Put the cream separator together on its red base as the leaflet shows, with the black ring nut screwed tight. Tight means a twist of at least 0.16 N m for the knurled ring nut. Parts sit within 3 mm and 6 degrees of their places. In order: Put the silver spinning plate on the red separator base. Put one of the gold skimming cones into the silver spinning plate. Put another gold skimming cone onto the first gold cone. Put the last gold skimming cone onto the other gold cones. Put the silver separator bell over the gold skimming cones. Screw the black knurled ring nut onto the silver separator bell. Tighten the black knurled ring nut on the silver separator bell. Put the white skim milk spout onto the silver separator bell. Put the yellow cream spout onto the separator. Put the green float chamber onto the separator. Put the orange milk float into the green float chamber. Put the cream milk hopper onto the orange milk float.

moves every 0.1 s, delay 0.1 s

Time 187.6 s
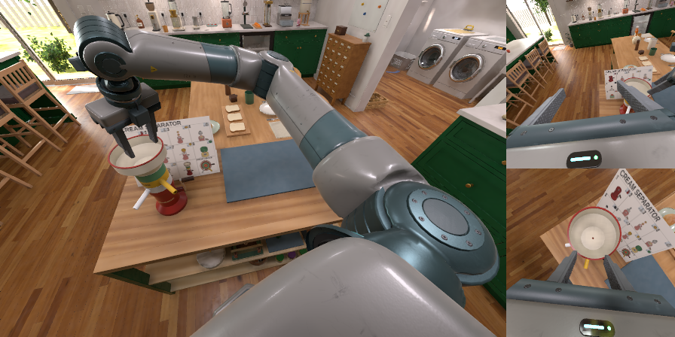C549 R426584346469593518551500586080e516544371 L363528289469547583594503534128e348549178 E464548

R572504514500500499532
R567507513
R553509511
R539509508
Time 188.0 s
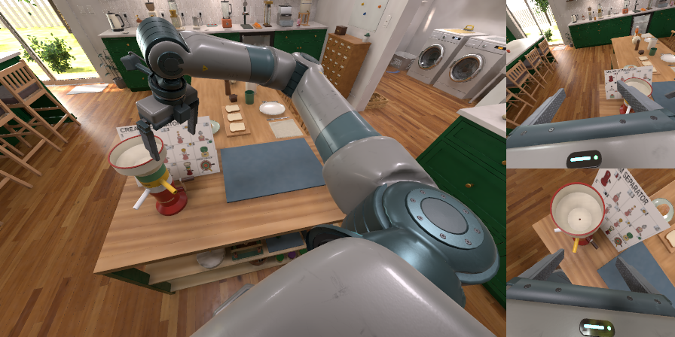C549 R449586351469593519551500586128e541547376 L363528289469547583594503534128e348549178 E464548

R523507504
hold
hold
hold
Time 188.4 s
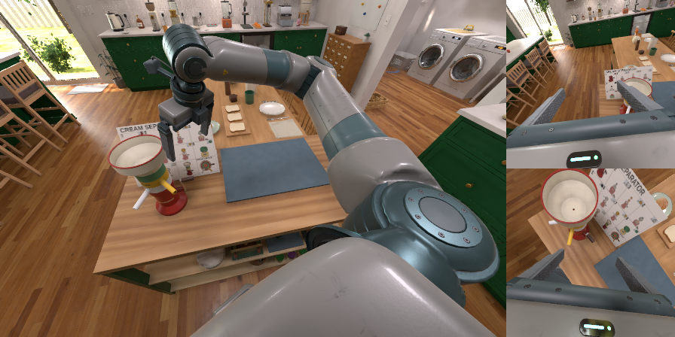C549 R454588352470593518551500586128e547549377 L363528289469547583594503534128e348549178 E464548

hold
hold
hold
hold
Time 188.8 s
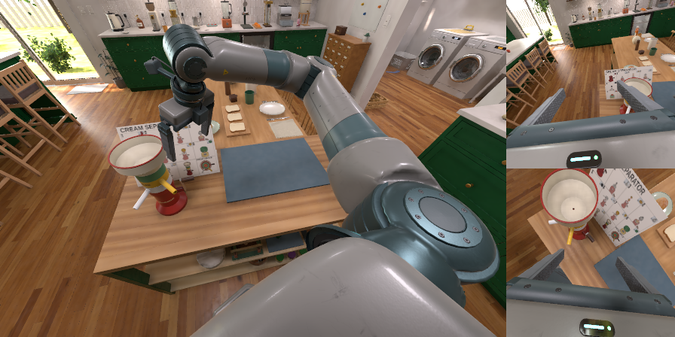C549 R454588352470594518551500586128e547549377 L363528289469547583594503534128e348549178 E464548

hold
hold
hold
hold
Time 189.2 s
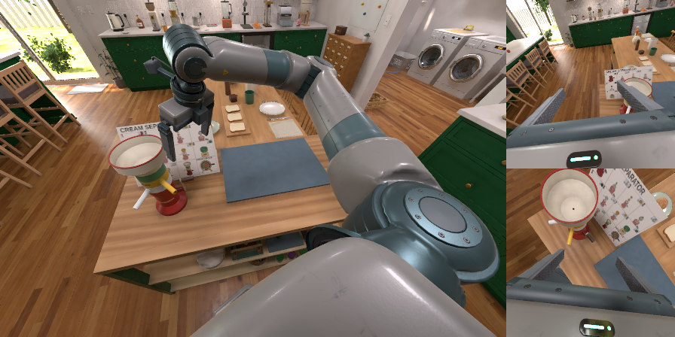C549 R454588352470594518551500586128e547549377 L363528289469547583594503534128e348549178 E464548

done
